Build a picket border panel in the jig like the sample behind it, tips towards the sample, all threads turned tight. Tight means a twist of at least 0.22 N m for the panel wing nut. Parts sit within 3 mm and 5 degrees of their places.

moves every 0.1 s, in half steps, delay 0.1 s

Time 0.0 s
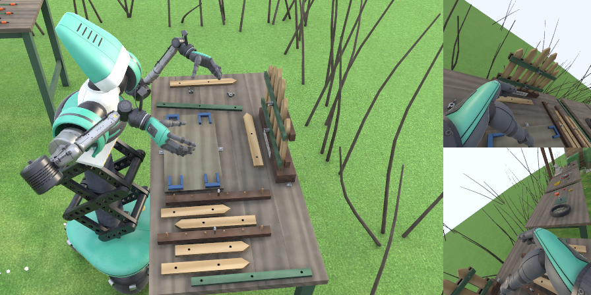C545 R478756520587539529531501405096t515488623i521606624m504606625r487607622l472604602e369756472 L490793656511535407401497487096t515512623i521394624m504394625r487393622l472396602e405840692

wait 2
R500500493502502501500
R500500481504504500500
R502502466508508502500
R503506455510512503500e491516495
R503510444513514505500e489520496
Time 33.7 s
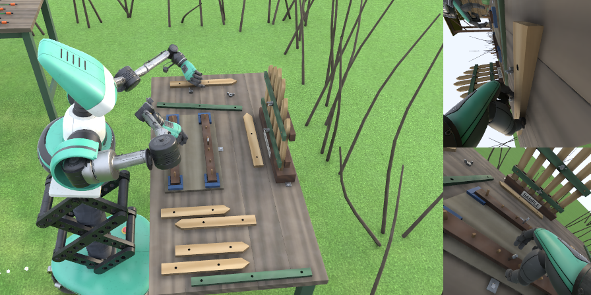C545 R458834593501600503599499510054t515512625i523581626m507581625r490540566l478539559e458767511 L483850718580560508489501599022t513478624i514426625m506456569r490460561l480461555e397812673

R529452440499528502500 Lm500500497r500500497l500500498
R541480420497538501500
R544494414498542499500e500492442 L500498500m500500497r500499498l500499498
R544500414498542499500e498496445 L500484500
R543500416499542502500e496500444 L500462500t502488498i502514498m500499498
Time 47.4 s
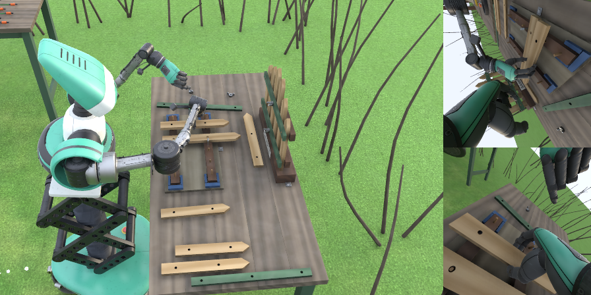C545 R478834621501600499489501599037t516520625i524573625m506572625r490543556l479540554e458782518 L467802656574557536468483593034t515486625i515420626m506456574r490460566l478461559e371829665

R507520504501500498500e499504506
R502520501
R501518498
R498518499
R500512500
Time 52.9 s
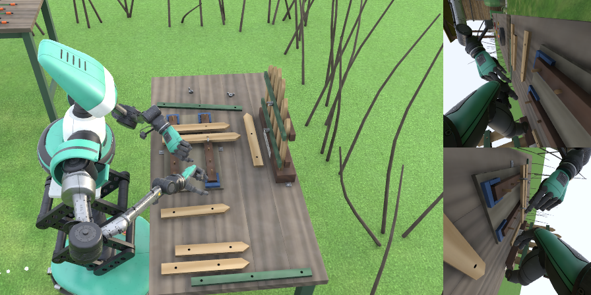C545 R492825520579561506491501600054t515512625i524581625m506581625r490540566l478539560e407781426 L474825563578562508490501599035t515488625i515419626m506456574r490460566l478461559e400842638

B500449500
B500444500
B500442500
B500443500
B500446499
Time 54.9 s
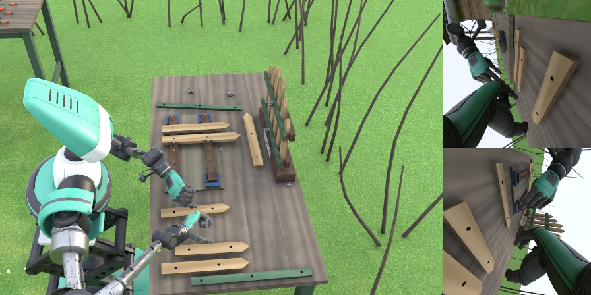C545 R497825468580560507492500600054t515512625i524581625m506581625r490540566l478539560e412781376 L480833511578562508489500599035t515488625i515419626m506456574r490460566l478461559e400844589

L498566496500498500500
L500550500
L500536500
L499518502
hold
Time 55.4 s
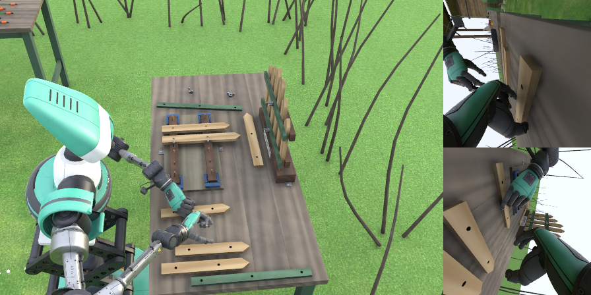C545 R497825468580560507492500600054t515512625i524581625m506581625r490540566l478539560e412781376 L480849510578562510487500599035t515488625i515419626m506456574r490460566l478461559e392845591

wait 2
L500500500t501495500i501505500
L500498500
hold
Lt500496500i500506500
Lt500496500i500506500
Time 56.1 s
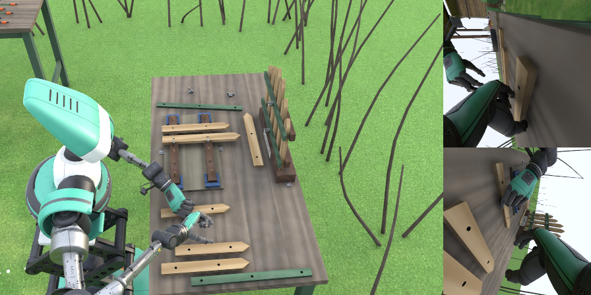C545 R497825468580560507492500600054t515512625i524581625m506581625r490540566l478539560e412781376 L479849510578562510487500599029t515483625i515422626m506456574r490460566l478461559e391845591

Lt500496500i500506500
Lt500496500i500507500
L500496500t501497499i501505499
L500480500t501491498i501510498m500500498r500500498l501500498
L501458498t501489498i501510498m500500497r500500497
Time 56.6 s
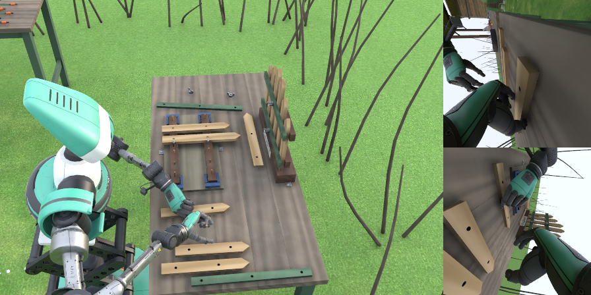C545 R497825468580560507492500600054t515512625i524581625m506581625r490540566l478539560e412781376 L479849511577562510487500599025t515481625i515428626m506456574r490460566l478461559e391845591

L501426498t500491498i501508498m500500497l501500497e536500486
L503406502t500493499i501506499m500500497r500500497e551496484
L509402524t500492499i501508499m500500497r500500497l500500498e555486498
L519414551500500500500t500490498i501510498m500500497r500500497l500500498e544476519
L524446582t500489498i501512497m500500497r500500497l500499498e508470549
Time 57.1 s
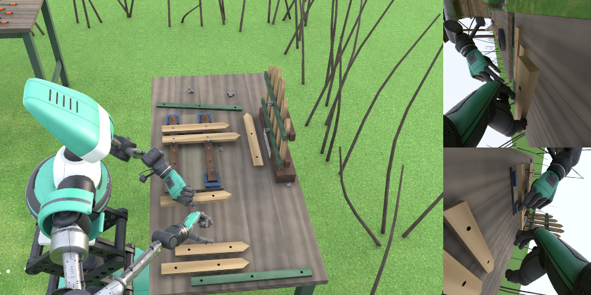C545 R497825468580560507492500600054t515512625i524581625m506581625r490540566l478539560e412781376 L481830513578562510488500599024t515480624i515428626m506456569r490460561l479461555e401843589

L522476604t500487498i501513497m500500497l501499498e472466570
L519496616t501486497i502514497m500500497r500499497l500499498e447462578
L518498618m500500497l500499498e440458574
L519498616e442456563
L522500616m500499498r499499499l500499499e446458552
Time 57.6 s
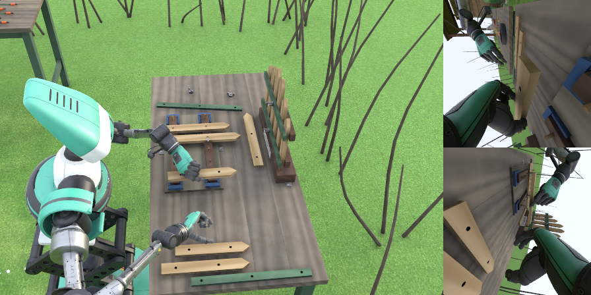C545 R497825468580560507491500600054t515512625i524581625m506581625r490540566l478539560e412781376 L486825539578562509488500599023t515480624i516428625m506456564r490459557l479459552e395835604

L524500617e454464542
L524500617502502501500e463468531
L522500616i501514497r500499499l500500499
L518498615
L500500614
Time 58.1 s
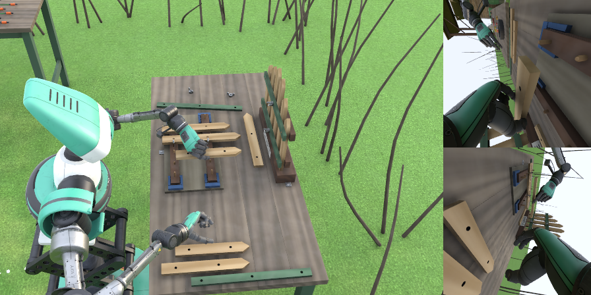C545 R497825468580560507491500600054t515512625i524581625m506581625r490540566l478539560e412781376 L492825568578563509489500599024t515480624i516428625m506455563r490458556l478458551e384826614

L481500614
L466498612
L458500610
L456500609
L454500608
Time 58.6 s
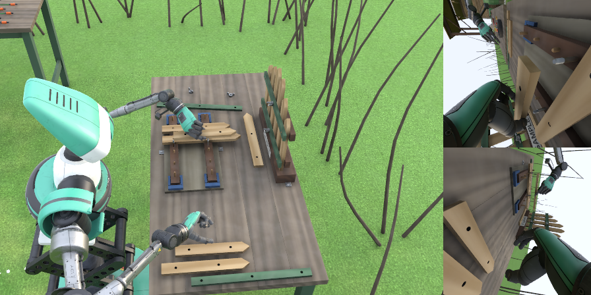C545 R497825468580560507491500600054t515512625i524581625m506581625r490540566l478539560e412781376 L486825597578562508489500599024t515480624i516428625m506455563r490458556l478458551e374824615

L454500608502500501500
L454500608
L456502609
L457502607
L459506597
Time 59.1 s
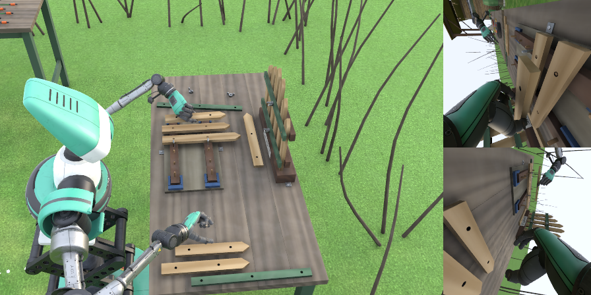C545 R497825468580560507491500600054t515512625i524581625m506581625r490540566l478539560e412781376 L475825624578562508489500599024t515480624i516428625m506455563r490458556l478458551e369825614

L465512582
L478528552
L490540524
L497532505
hold
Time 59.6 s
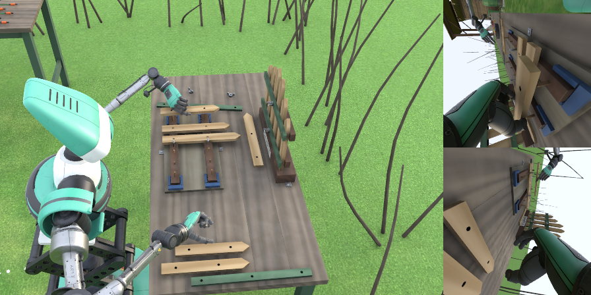C545 R497825468580560507492500600054t515512625i524581625m506581625r490540566l478539560e412781376 L469830639578562509489500599024t515480624i516428625m506455563r490458556l478458551e369824614

L500500500
hold
hold
hold
Lr500499500l501501502
hold
hold
Ll501501502
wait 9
Ri500501500m500499500
Rt500494500i498507501m500490497
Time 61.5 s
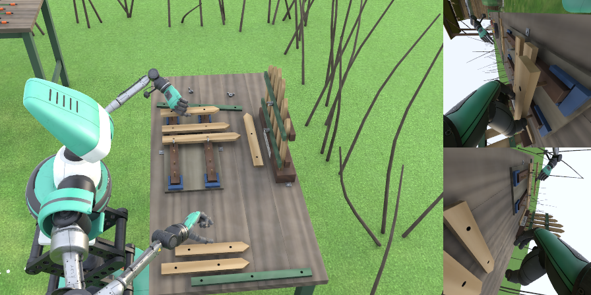C545 R497825468580560507492500600054t515512625i524581625m506581625r490540566l478539560e412781376 L469831639578562509489500599024t515480624i516428625m506455563r490457556l479460554e369825614

Rt500486501i495515501m499471479
Rt500479499i493520499m500465460
Rt500482498i494515498m501476457
Ri496509497m501491475
Rm501498491
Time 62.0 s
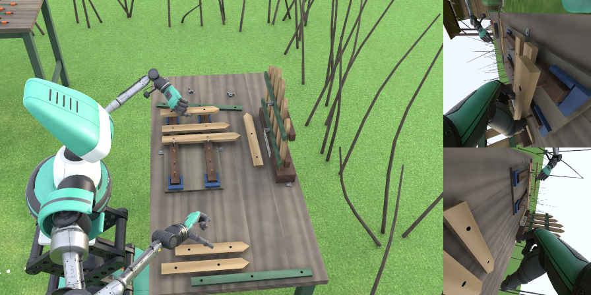C545 R497825468580560507492500600068t515490624i517603625m506544582r490540566l478539560e412781376 L469831639578562509489500599024t515480624i516428625m506455563r490457556l479460554e369825614

Rm500500495
L499498502
R500502500t500507501i500491502 L500500500
R498514499t500513501i500485502 L503508499497502501500
R499528497t500515501i500483501 L504518498
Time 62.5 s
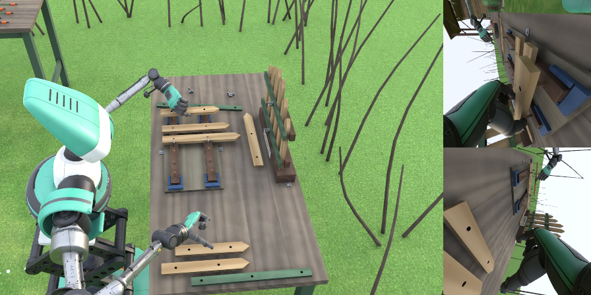C545 R497826468580560507491500600065t515492624i515601625m506544574r490540566l478539560e412781376 L469831639578562509489500599024t515480624i516428625m506455563r490457556l479460554e369825614

R500540496t500513500i500487500 L504522498
R500546496t500513500i500488500 L501520498
R500544496t500505500i500496500 L500518500
R498540496t500509500i500492500m500500498r500501498l501501498 L500518500
R499534497t500504500i500498500m501500500r499500500l501500500 L500518500
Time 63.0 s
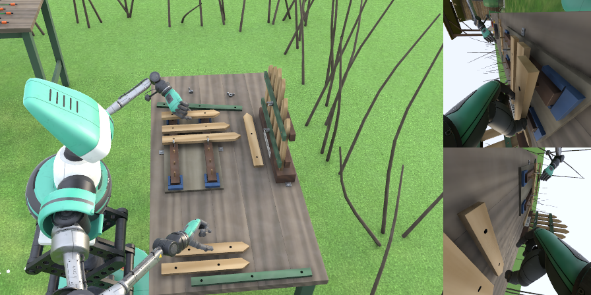C545 R497836467580560507491500600038t516510624i515582625m506544574r490540566l478539560e413782376 L470836638578563507490501599024t515480624i516428625m506455563r490457556l479460554e369826613

R499530497i500495500m501500500 L500518500
R501528498t500499500i500501500m500500501r500500501l500500501 L497518501
R500532500t500499500 L498518499e496500500
R500534500 L500512500
R500536500 L500506500
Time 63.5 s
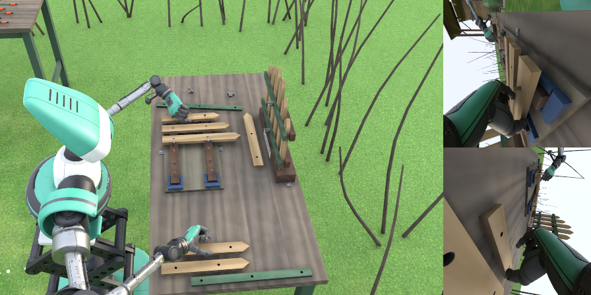C545 R497844467579560507491500600033t515513624i515579625m506544574r490540566l479539560e415784377 L470841638578563507490501599024t515480624i516428625m506455563r490457556l479460554e369827612

R500530500
R499524502
R500512500
R500506500
Rt501501500
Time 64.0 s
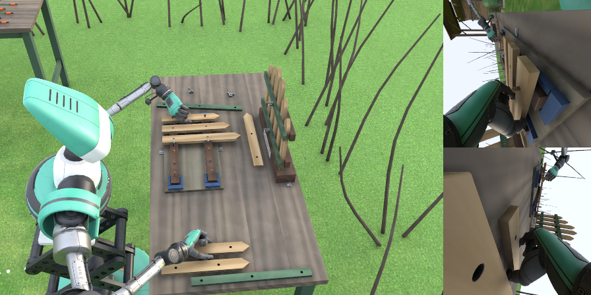C545 R497850467579560507491500600033t514513624i515580625m506544574r490540566l479539560e417786378 L470841638578563508490501599024t515480624i515428625m506455563r490457556l479460554e368827612

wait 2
Rt501505500i500495500 Lt501493499i501507499
Lt500499500i500500501
Rt501505500i500495500 Lt500501500i500499500
Rt501504500i500495500 Lt500502500i500499500
Rt501504500i500495500 Lt500502500i500498499
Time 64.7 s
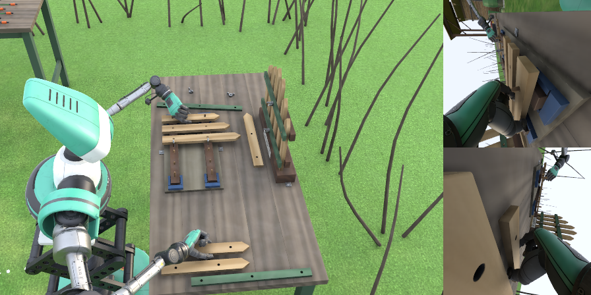C545 R497850467579560507491500600028t514517624i515576625m506544574r490540566l479539560e417786378 L470841638578563507490501599026t514481624i515426626m506455563r490457556l479460554e368827612

Rt501504500i500495500 Lt500503500i500498500
Rt501505500i500494500 Lt500504500i500495500m500501504r500501502l500500502
Rt502502500i501497500 Lm500500506r500503504l500500503
Rt502507499i501492499m500500499r500500499l500500499 Lt501502500m500500506r500502506l500500503
Rt502513498i502487497m500500497r500500497l500500497 Lm500500506r500501503l500500503
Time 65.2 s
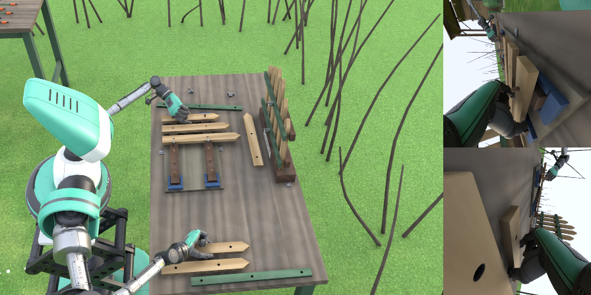C545 R497850467579560507491500600024t514519625i514573626m506543574r490540566l479539560e417786378 L470841638578563507490501599033t514486624i515421625m506456568r490459559l478460556e368827612

R500490500t502515497i502485496l501500497 L500488500i500499500m500501505r500500502
R500470500t502516497i502484496m500500497r500500497 L500468500m500501504r500500502l500500502
R500440500t502514497i502487497m500500497r500500497l501501498 L500440500
R498414499497500501500t501509499i501492499m500500497l500500498 L501416498r500500502
R493402512t500511498i501490498m500500497r500500497l500500498 L498408480503498499500r500500502
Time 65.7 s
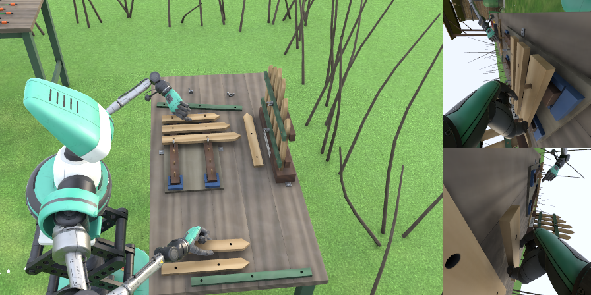C545 R497842467579560507491500600023t515520624i515571625m506544569r490540561l479540556e415784377 L470834638578563508490501599033t515486624i515420625m506457574r490459564l478460559e369826613

R489404533t500513498i501488498m500500497r500500497l500500498 L495420446507492500500r500500502l501501501
R484430562t500514497i501486497m500500497l500501498 L495436415510486499500
R479462590t501515497i502485497m500500497r500501498l500501498e574484528 L496442402511484497500e468512483
R475488608t501516497l500501498 L494444401513484498500
R474496615501498498500i503484496m500501498r499501499 L494446401513484498500
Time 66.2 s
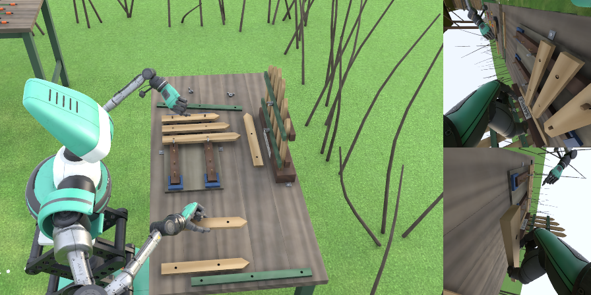C545 R494825481579561506491501600023t514520624i515572625m506544565r491541558l479541552e420780379 L469815622577561519480493598033t515486624i515420625m506457574r490460566l479461560e365825613

R472498614503498499500r499501499l500501499 L494448408513486498500
R472498614m500501499 L496452416510488499500
R472498614e597510591 L495460430507490500500
R472498614501498498500r500501499e589508602 L497468442505492499500
R472498614e578508607 L497480461505494499500
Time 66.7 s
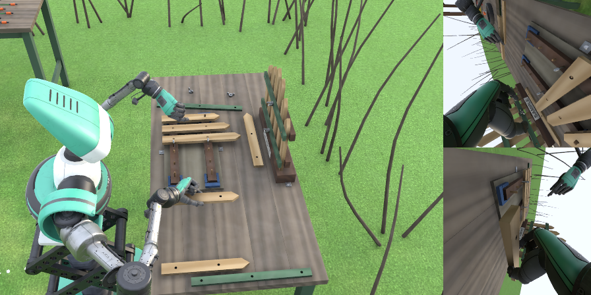C545 R488825510579561507490500600023t514520624i516571625m506545563r490542557l478542551e446781397 L467804602574558534469484594033t515486624i515420625m506457574r490460566l479461560e364823614

R471500615e569512615
R472500614502498501500e557512620
R472498614e544512617 L500500500
R474502606e531512612
R476508595501498498500e521516598
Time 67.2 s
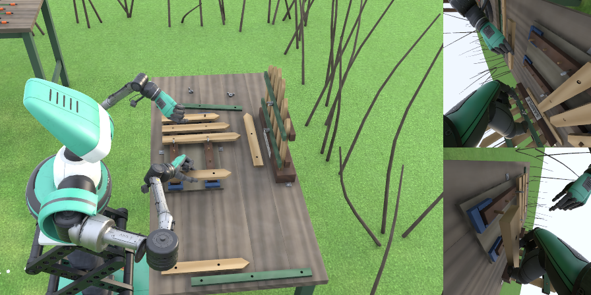C545 R481825539579561508489500599023t514520624i516571625m506545563r490542556l478542551e463784426 L467802599573557537467482593033t515486624i515420625m506457574r490460566l479461560e364821616

R482520569e510518573
R489536538
R497534512
R499522502
hold
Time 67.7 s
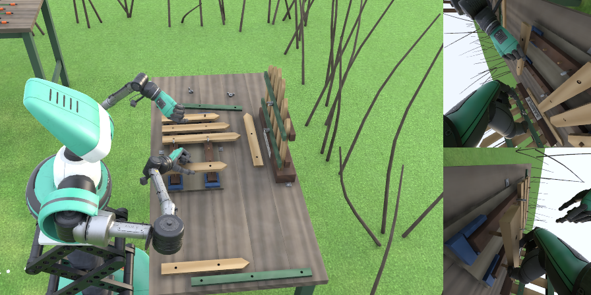C545 R478832551579560509489500599023t514520624i516571625m506545563r490542556l478542551e465789442 L467802599573557537467483593033t515486624i515420625m506457574r490460566l479461560e364821616

hold
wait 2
R501498498i501485497r500501500l501499502
hold
hold
Rl501499502
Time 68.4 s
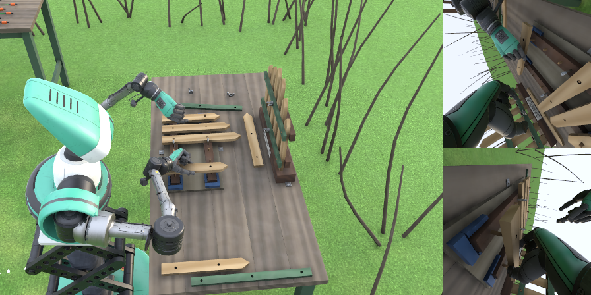C545 R479832551579560509489500599023t514520624i515571626m506545563r490543556l479541552e465789442 L467802599573557537467483593033t515486624i515420625m506457574r490460566l479461560e364821616

hold
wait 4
R503506502
R509514505501500498500
R507520504
R503520502
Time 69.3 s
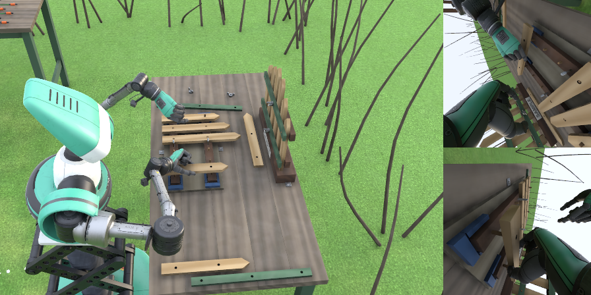C545 R479833551580560509489500599023t514520624i515571626m506545563r490543557l479540554e465790442 L467802599573557537467483593033t515486624i515420625m506457574r490460566l479461560e364821616

R500518500
R500516500
R498518499
R500518500
R500518500
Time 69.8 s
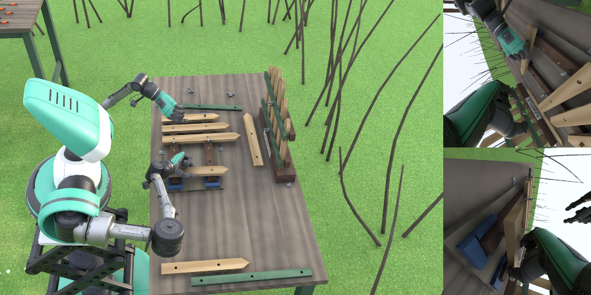C545 R480838552580559510488500599023t514520624i515571626m506545563r490543557l479540554e465793442 L467802599573557537467483593033t515486624i515420625m506457574r490460566l479461560e364821616

R500516500
R500512500
R500506500
hold
hold
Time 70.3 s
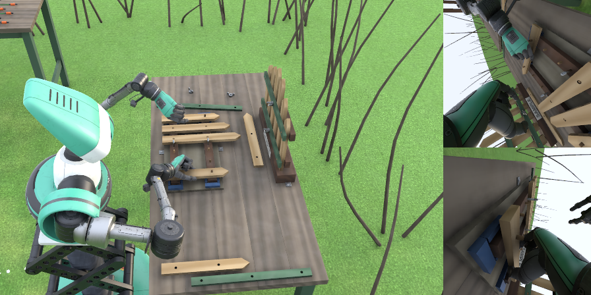C545 R480842552580559510488500599023t514520624i515571626m506545563r490543557l479540554e464795443 L467802599573557537467483593033t515486624i515420625m506457574r490460566l479461560e364821616

hold
Rt501508499i501492499l500499501
Rt501500500i501500500l500500501
Rt500499500i500501500l500501500
R500502500t500498500i500501500l500501500
Rt500498500i500502500
Rt500497500i500502500
Rt501493500i500508500m500499504r500498503l501500501
Rt501495500m500498507r500499504l501499503
Rm500498507r500498506
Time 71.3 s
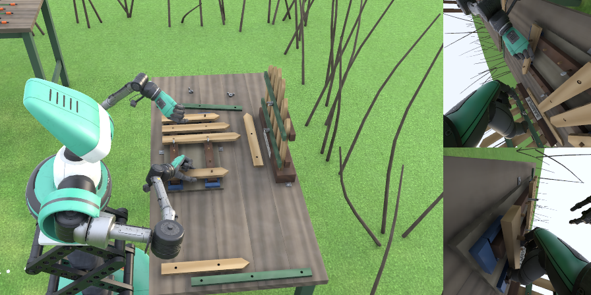C545 R480842552580559510488500599031t514515624i515577626m506544564r490543557l478540554e464796443 L467802599573557537467483593033t515486624i515420625m506457574r490460566l479461560e364821616

Rm500500506l501499503
R498488499m500501504r500500503l500500502
R498466499m500501503r500500502l500500502e504476500
R498440499t500501500r500500502e508458498
R501416498
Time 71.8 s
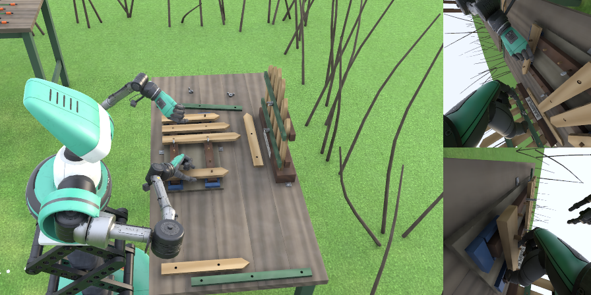C545 R480839552580559510488500599036t515512624i515582626m506544573r490541563l479539559e464794442 L467802599573557537467483593033t515486624i515420625m506457574r490460566l479461560e364821616

R504420474499500506500r500500502
R509450433497500517500r500499501
R515480400495500525500i500499500r500499501
R517494385495500527500e469468379
R517496385496502530500
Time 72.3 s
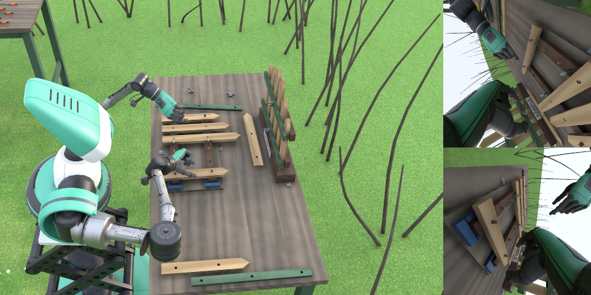C545 R481825541574567509488500599035t515512624i515582626m506544574r490540566l479539559e464784430 L467802599573557537467483593033t515486624i515420625m506457574r490460566l479461560e365821616

R517500385495502532500
R518500387495500532500
R521500387494500529500
R519500386496502530500
R518498387496502530500
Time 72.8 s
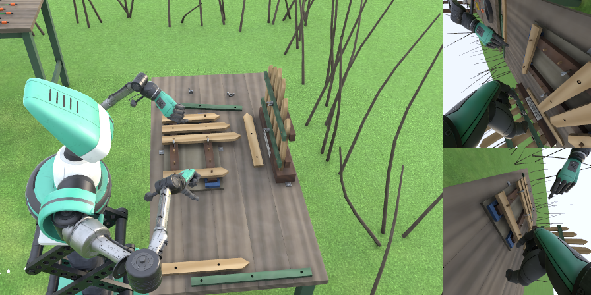C545 R485825512555583506489500599035t515512624i515581626m506544574r490540566l479539559e451778403 L467802599573557537467483593033t515486624i515420625m506457574r490460566l479461560e364821616

R518498387495500532500e434494435
R518498387495500532500
R521498387496500530500
R520500384496502530500
R522502385496502530500
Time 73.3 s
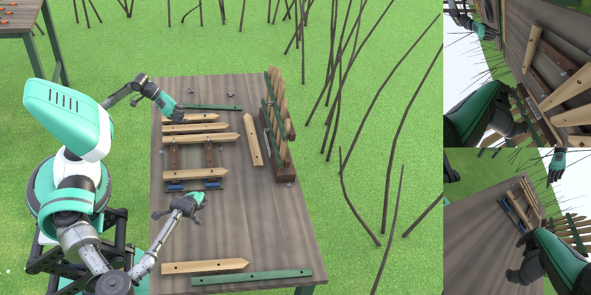C545 R488825484533594504490499599035t515512624i515581626m506544574r490540566l479539559e435777387 L467802599573557537467483593033t515486624i515420625m506457574r490460566l479461560e364821616

R521500387495500532500
R520500393494500529500
R518500404496500526500
R516502419497502521500
R511504434496500519500e498494499
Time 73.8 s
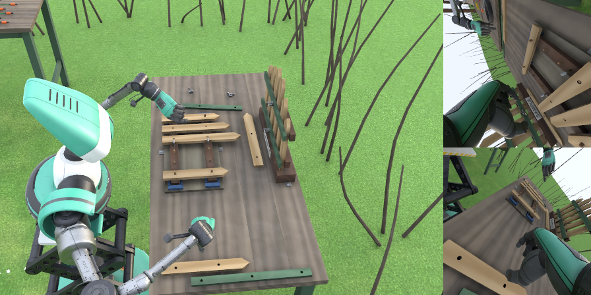C545 R491825457510600502491499600035t515512624i515581626m506544574r490540566l479539559e427779382 L467802599573557537467483593033t515486624i515420625m506457574r490460566l479461560e364821616

R508502456497500512500
R505500480
hold
R500500500497500501500
hold
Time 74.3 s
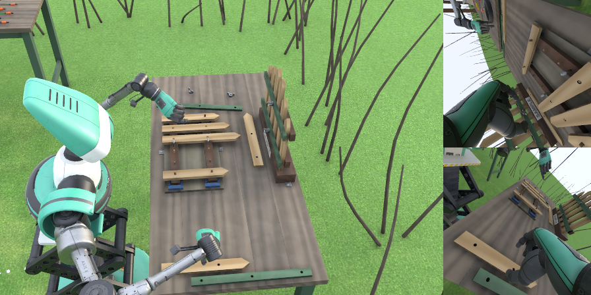C545 R492825448501600501491499600035t515512624i515581626m506544574r490540566l479539559e426778382 L467802599573557537467483593033t515486624i515420625m506457574r490460566l479461560e364821616

R500500500
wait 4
R499500502
hold
hold
hold
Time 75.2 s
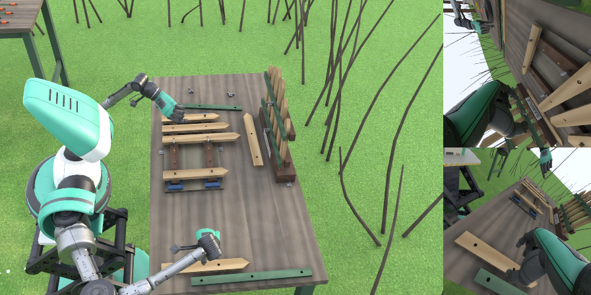C545 R492825448500600500491500600035t515512624i515581626m506544574r490540566l479539559e427778382 L467802599573557537467483593033t515486624i515420625m506457574r490460566l479461560e364821616

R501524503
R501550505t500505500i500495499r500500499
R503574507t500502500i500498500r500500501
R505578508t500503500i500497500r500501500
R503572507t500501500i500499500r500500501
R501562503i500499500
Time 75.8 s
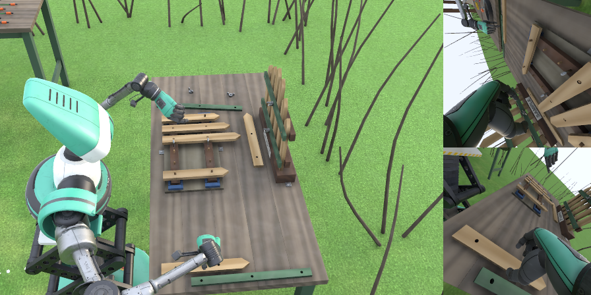C545 R493838449500600499491501600031t515515624i515578626m506544574r490540566l479539559e428781383 L467802599573557537467483593033t515486624i515420625m506457574r490460566l479461560e364821616

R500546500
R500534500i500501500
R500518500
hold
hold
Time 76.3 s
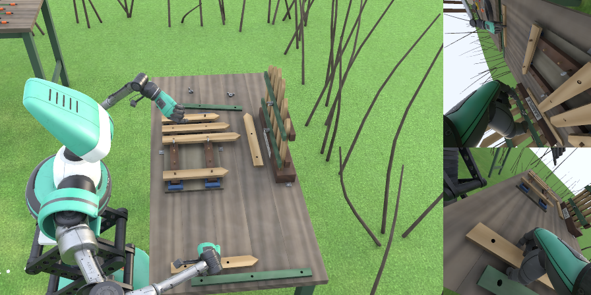C545 R493849449500600499491501600030t515516624i515578626m506544574r490540567l479539559e429784384 L467802599573557537467483593033t515486624i515420625m506457574r490460566l479461560e364821616

hold
R511494502t500499500
R526488506500498500500t500496500i500503500e522492513
R547488511500496500500
R558494516500494500500
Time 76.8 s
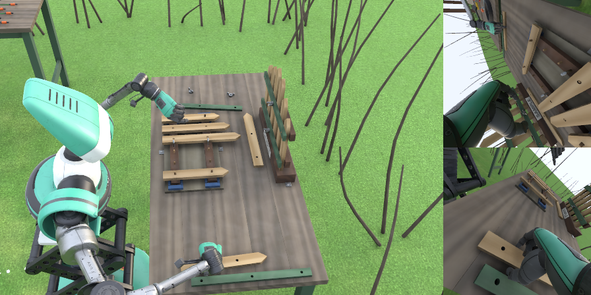C545 R495848450500600499491501600031t515515624i515579626m506544574r490540567l479539559e431784385 L467802599573557537467483593033t515486624i515420625m506457574r490460566l479461560e364821616

R558498516500494500500
R551500512501494498500
R537504508
R523510504
R510508503
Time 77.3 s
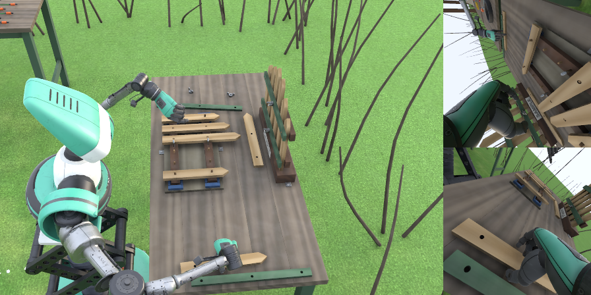C545 R508848453500600500486500599035t515512624i515581626m506544574r490540567l479539559e442785393 L467802599573557537467483593033t515486624i515420625m506457574r490460566l479461560e364821616

hold
hold
hold
Rt500506500i500495500
hold
Ri500495500
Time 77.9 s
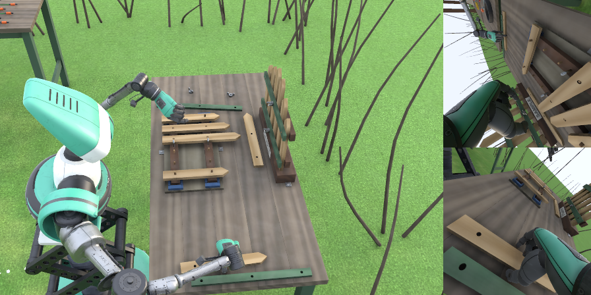C545 R509849453501600500486500599033t515513624i515580626m506544574r490540567l479539559e443785394 L467802599573557537467483593033t515486624i515420625m506457574r490460566l479461560e364821616

Rt500504500i500495500
Rt500504500i500494500
R500500500t500504500i500494500
Rt500502499i500497499r500500499
Rt501508498i501492498m500500499r500500498l500500499
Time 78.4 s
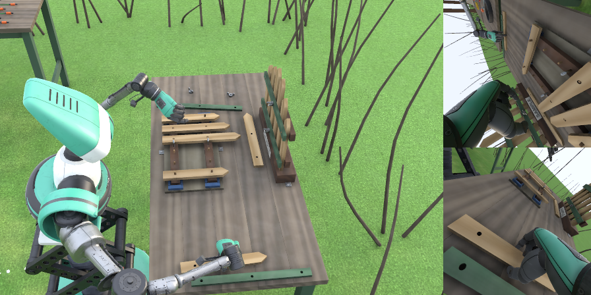C545 R509849453501600500486500599024t515519624i515573625m506544574r490540566l479539559e443785394 L467802599573557537467483593033t515486624i515420625m506457574r490460566l479461560e364821616

Rt501513497i502487497m500500497r500500497l501500497
Rt501515497i502486497r500500497
R500488500m500500497r500500497l501501497
R500468500i501486497m500500497r500500497
R500440500m500500497r500500497l500500498e498476496
R498414499m500500497r500500497l500500498e498466496
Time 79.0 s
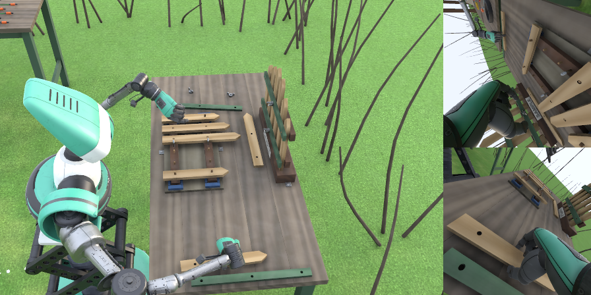C545 R510845453501600500486500599023t515520624i515572625m507544569r490540561l479540555e443785394 L467802599573557537467483593033t515486624i515420625m506457574r490460566l479461560e364821616

R496402511
R489408538m500500497r500501497l500501498
R482434569499500502500
R479464594m500500497l500501498
R475490608m500501498r499501499e530488532
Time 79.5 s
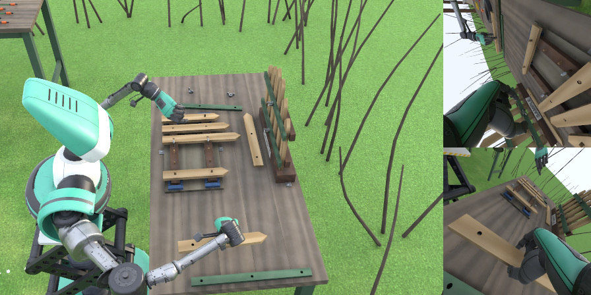C545 R507825462501600500486500599023t515520624i515572625m507544565r491541558l479541552e443778394 L467802599573557537467483593033t515486624i515420625m506457574r490460566l479461560e364820616

R474500615500502500500e532488536
R474500615e534488541
R474500615501502498500r500501499l500501499e537496548
R475496613501502498500e535490551
R473500612e537492559
